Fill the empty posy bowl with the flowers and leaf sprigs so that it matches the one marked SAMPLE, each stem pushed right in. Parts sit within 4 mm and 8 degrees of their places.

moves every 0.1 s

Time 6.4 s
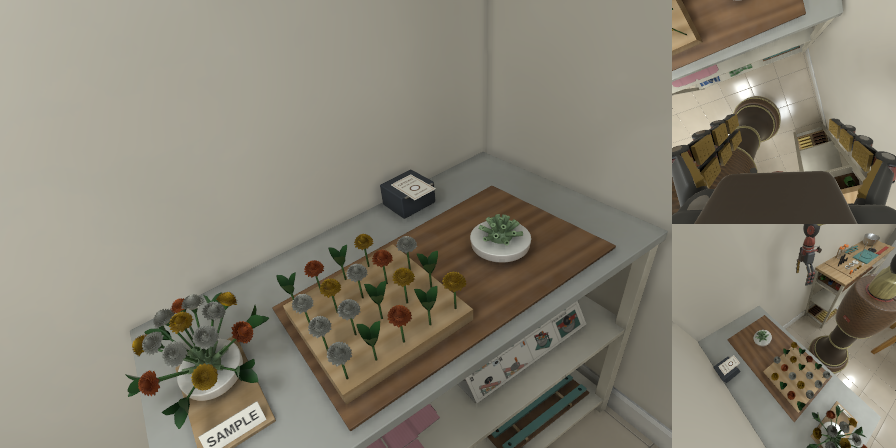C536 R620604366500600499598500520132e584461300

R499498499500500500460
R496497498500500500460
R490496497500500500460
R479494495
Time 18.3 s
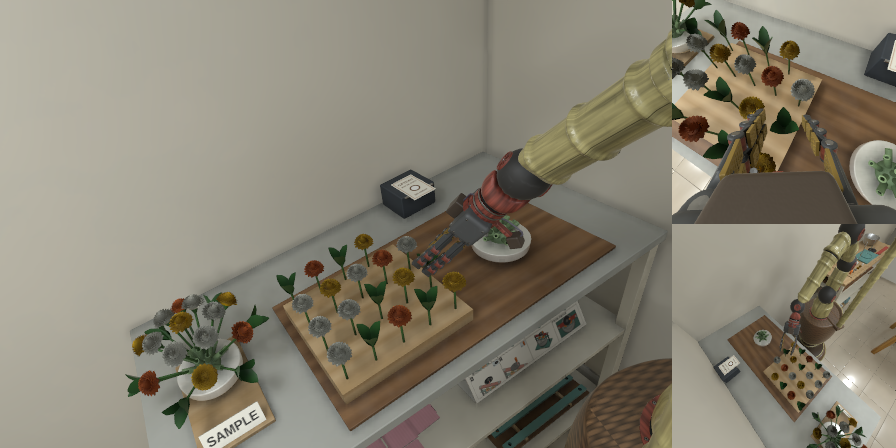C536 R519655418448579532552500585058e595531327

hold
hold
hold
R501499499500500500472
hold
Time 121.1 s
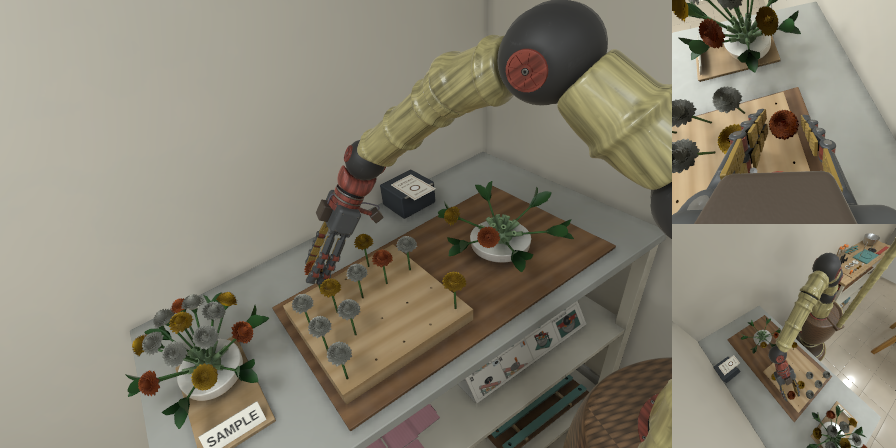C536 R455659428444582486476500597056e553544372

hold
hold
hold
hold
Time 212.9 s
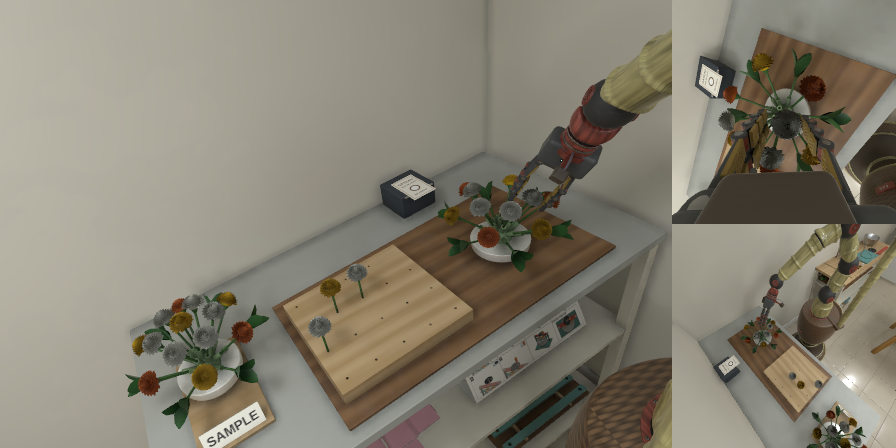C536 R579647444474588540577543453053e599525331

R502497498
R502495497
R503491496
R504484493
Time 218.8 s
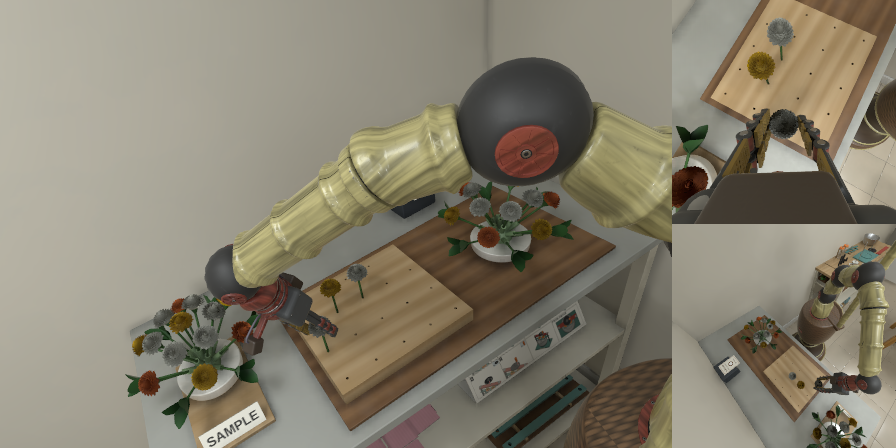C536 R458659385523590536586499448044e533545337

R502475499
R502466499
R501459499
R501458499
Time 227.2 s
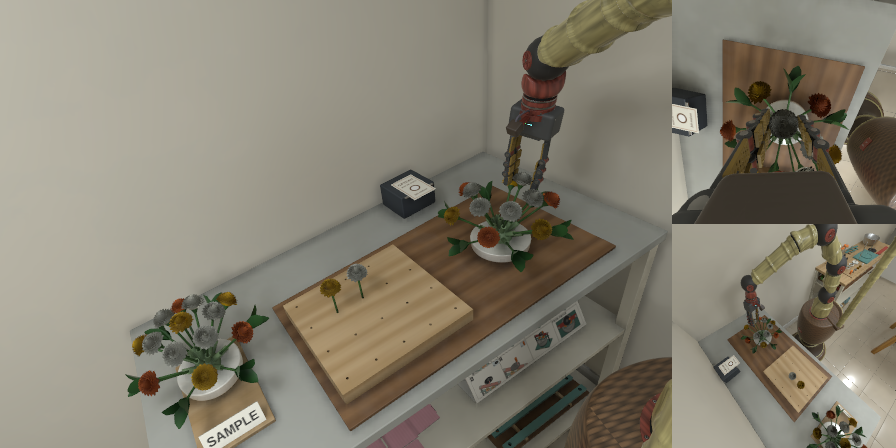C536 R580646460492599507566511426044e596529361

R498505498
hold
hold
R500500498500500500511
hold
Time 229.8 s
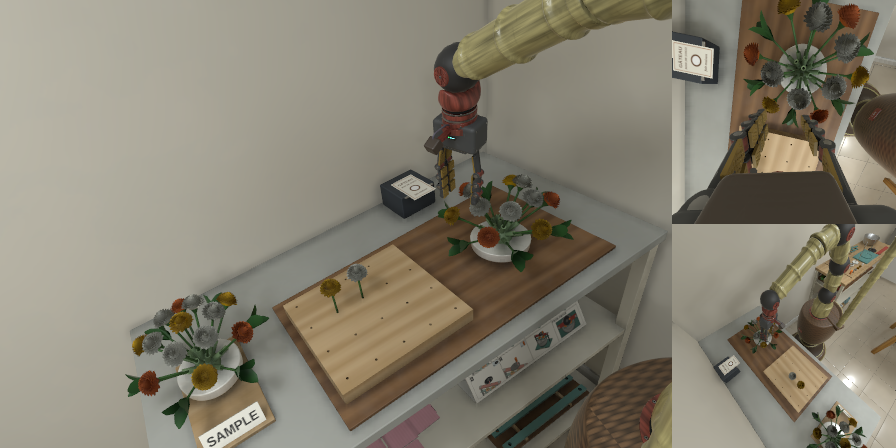C536 R538635442502599511568506427055e584525349

R451507478501500497500
R450507478501500497500
R450507478501499497500
R450507478501499497500
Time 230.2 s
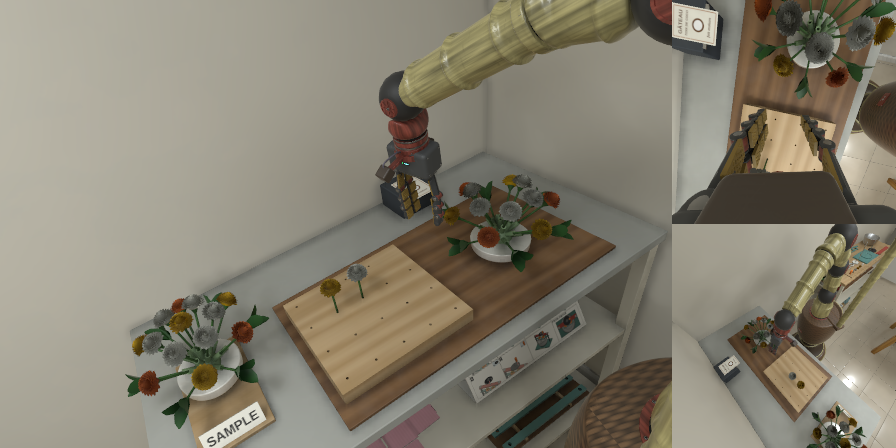C536 R517639434508599513569503427055e574528351

R451507478501499497500
R451507477501500497500
R451507478501500498500
R452508478500500498500
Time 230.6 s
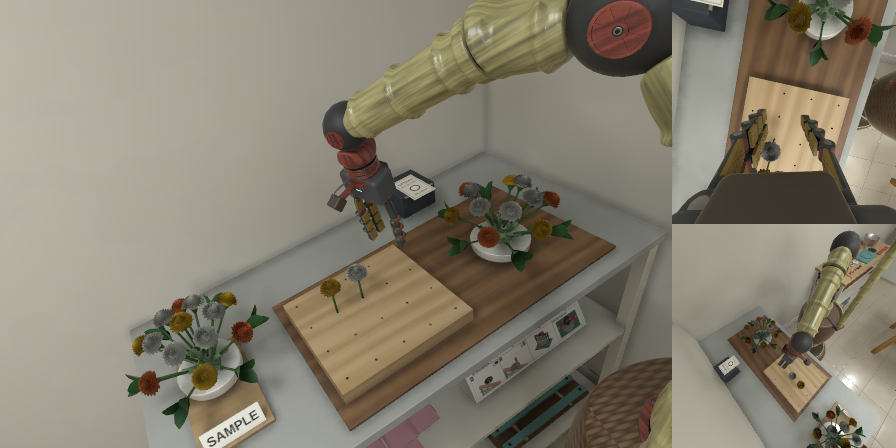C536 R496642426514598514569501428055e561532353

R458508481
R465508484
R476506489
R486503493
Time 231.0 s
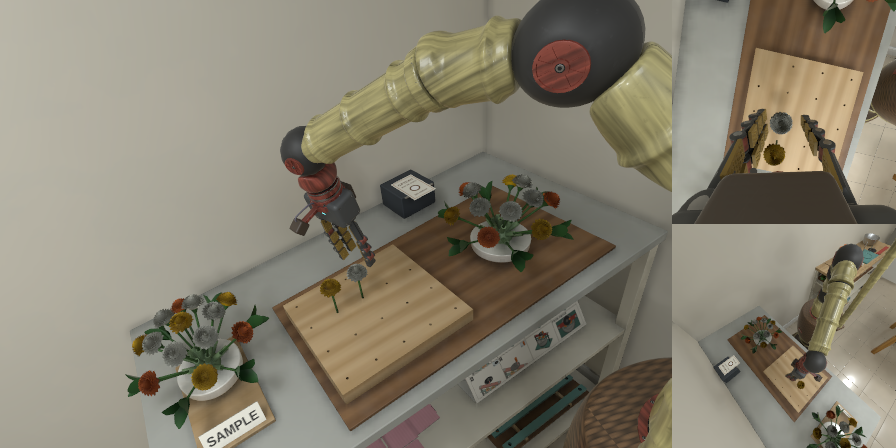C536 R480647419516598514569500428055e550538354

R495500496
hold
hold
hold
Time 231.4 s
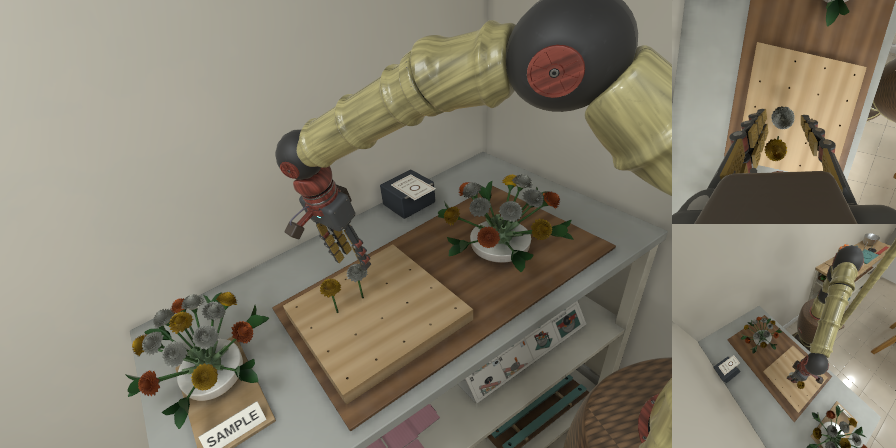C536 R478647419515598514569500428055e550538354

R501499500501500500500
hold
hold
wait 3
R502497499
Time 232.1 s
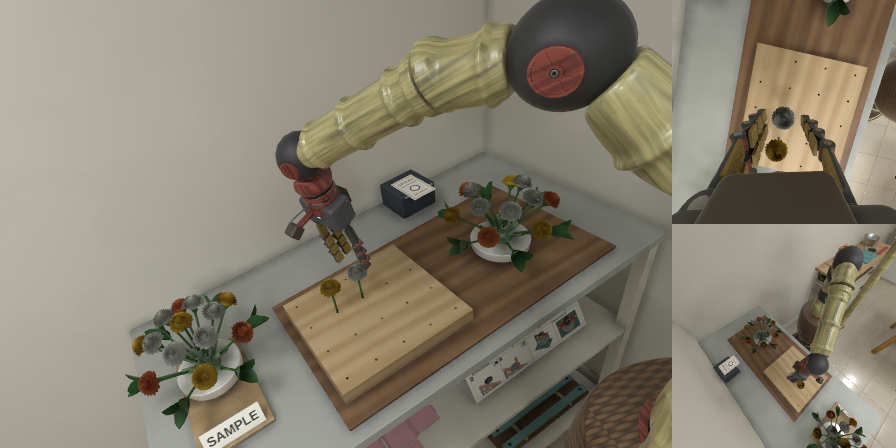C536 R478647419515598515569500428055e549538354

hold
hold
hold
R502504500
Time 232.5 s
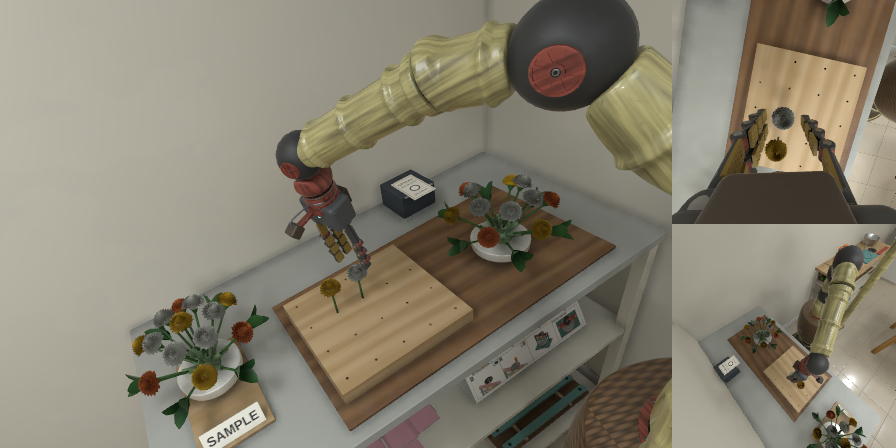C536 R478647419515598515569500428055e550538354

R502511501499500500500
R502521501
R501525500
R501522499
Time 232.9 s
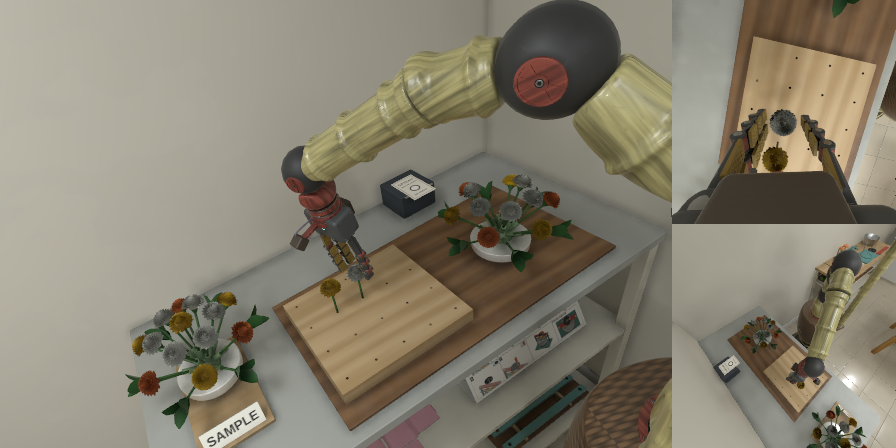C536 R479655419515598514569499428055e547541356

R501514499
R502505499
hold
hold
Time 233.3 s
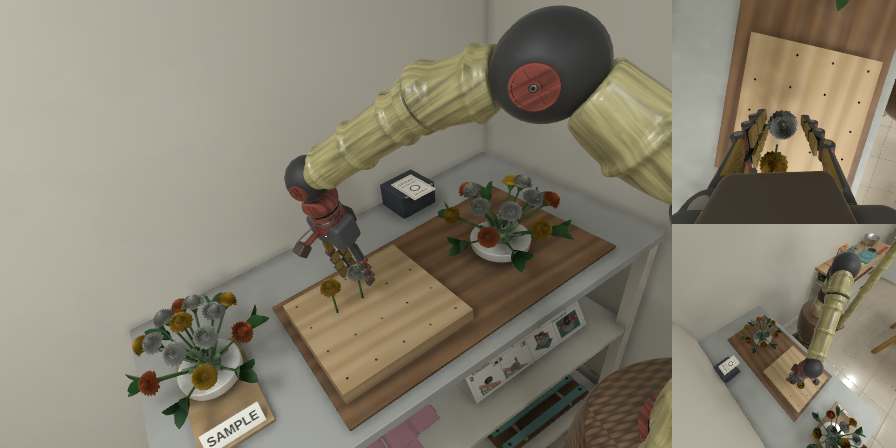C536 R479659419515598514569500428055e546542357

R501498499500500500479
hold
hold
hold
hold
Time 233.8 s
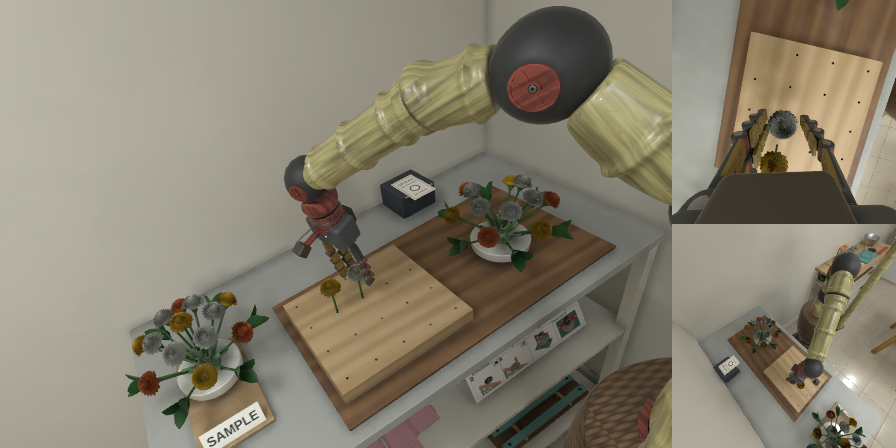C536 R479659419515598514569499428050e546542357

hold
hold
hold
R501497500
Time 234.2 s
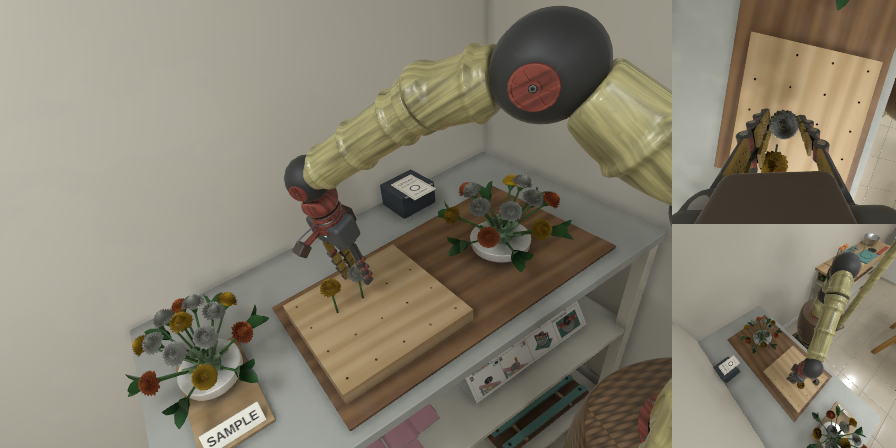C536 R479659419515598514569499428044e546542357

R501494500
R501489499
R501481499
R502474499
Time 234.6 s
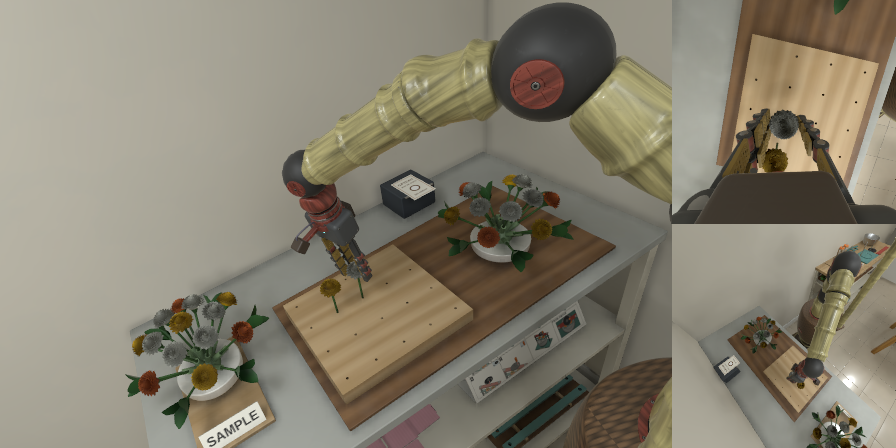C536 R479656419515598514569499428043e547541356

R502470499
R501472499
R501478500
R501485500
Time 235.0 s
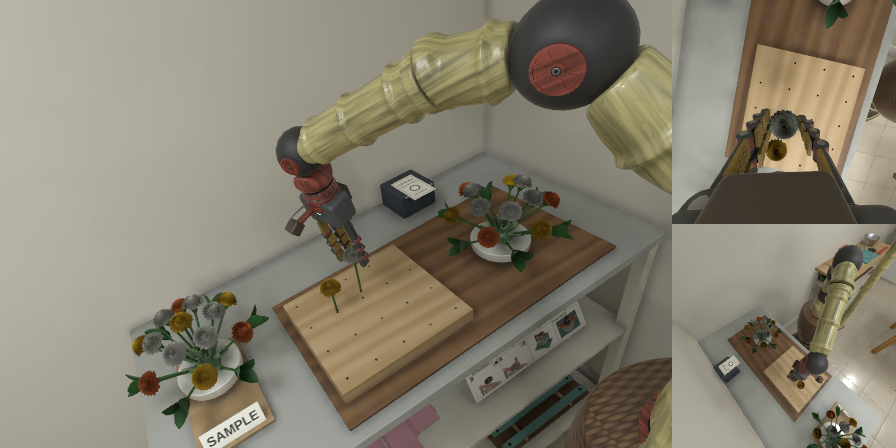C536 R479646419515598514569500428043e550538354

R501493499
hold
hold
hold
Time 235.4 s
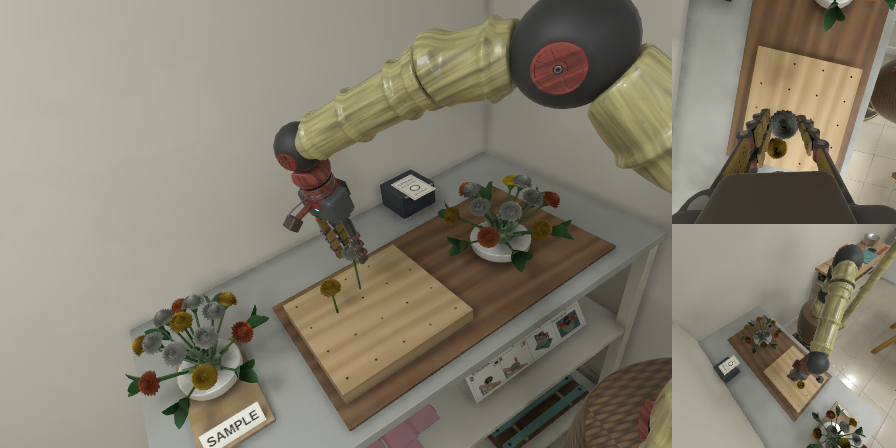C536 R479644419515598514569499428043e550537354

R506496502
R512493506
R523488512
R531484517499501500500
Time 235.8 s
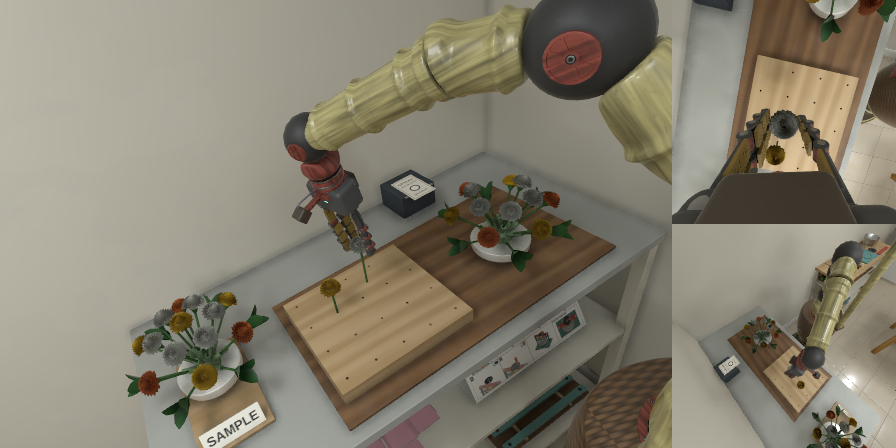C536 R485641423515598514569500428043e553536354

R540481523496502500500
R544479528494503499500
R545478532493504499500
R544478532493504498500
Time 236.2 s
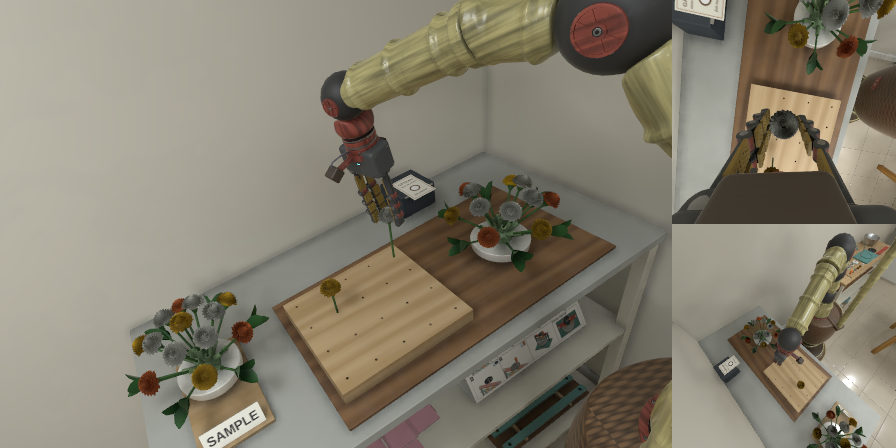C536 R502633434515599504566493425043e562533358

R545478532493504498500
R546479532493504498500
R546479532493505499500
R546479532492505498500
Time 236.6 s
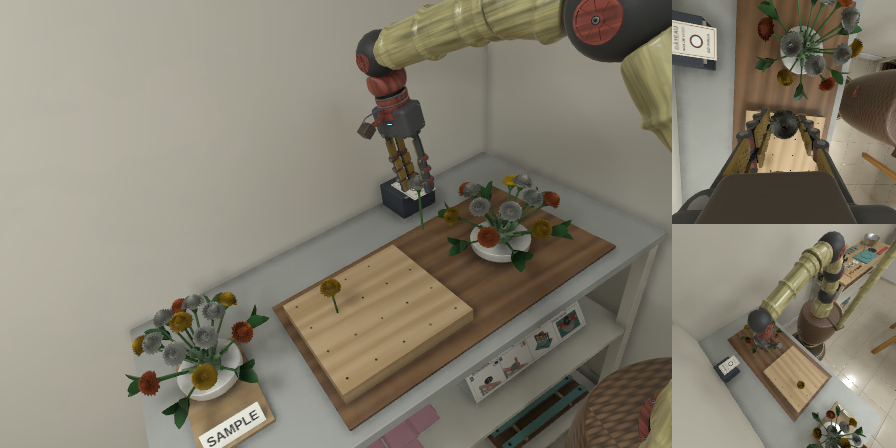C536 R521625447516598493561484422043e568533365

R546479532492504498500
R545480532492504498500
R546481532493504497500
R547483532493504497500
